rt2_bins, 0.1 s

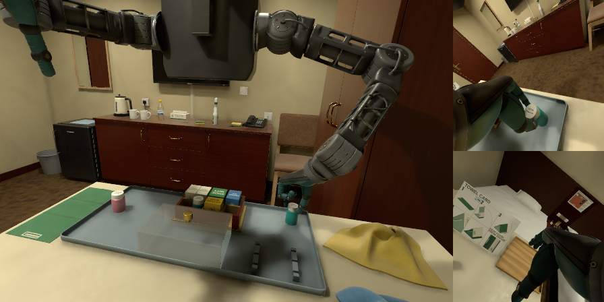R 629 -92 1212, 0 0 -100, 100 0 0, 96, tips 15 -12 123, 21 106 124, 4 106 125, -13 107 122. L 251 328 863, -1 -2 -100, 66 75 -2, 16, tips 15 -24 125, 15 -67 126, 6 -44 74, -10 -40 66. Camera 862 239 1204, -94 -18 -30, -20 98 4

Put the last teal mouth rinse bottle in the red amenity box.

0 128 128 128 128 128 128 0 128 128 128 128 128 128 128 128 128 128 128 128 128 128 128 128 128 128 253 128 123 127 129 133 127 128 128 126 128 128 127
